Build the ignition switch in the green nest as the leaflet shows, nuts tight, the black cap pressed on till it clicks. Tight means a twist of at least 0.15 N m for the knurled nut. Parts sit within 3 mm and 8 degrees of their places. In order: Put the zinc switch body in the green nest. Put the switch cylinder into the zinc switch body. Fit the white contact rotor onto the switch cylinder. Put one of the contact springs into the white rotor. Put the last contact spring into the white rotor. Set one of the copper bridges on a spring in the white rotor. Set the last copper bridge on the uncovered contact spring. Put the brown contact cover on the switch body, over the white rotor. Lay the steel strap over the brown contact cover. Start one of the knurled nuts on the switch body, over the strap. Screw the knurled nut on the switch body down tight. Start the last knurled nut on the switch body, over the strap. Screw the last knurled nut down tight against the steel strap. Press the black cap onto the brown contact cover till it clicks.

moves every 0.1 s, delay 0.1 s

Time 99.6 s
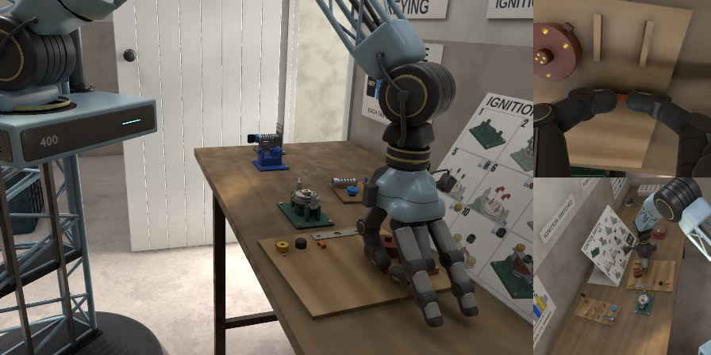C519 R553589400500600500541500409009t500482658i530624658m500514660r470624658e483443449

Ri500494505r500495504
Ri500494505r500495504
R500498500t500502499i500492505
R500488501
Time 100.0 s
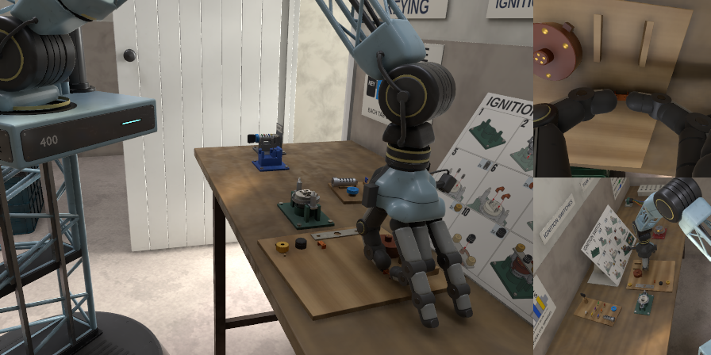C519 R553589400500600500541500409009t500482658i530616664m500514660r470617664e483443449

R499475502500502500500i500495503
R495463509500514500500
R490459518500527500500
R483466533500535500500
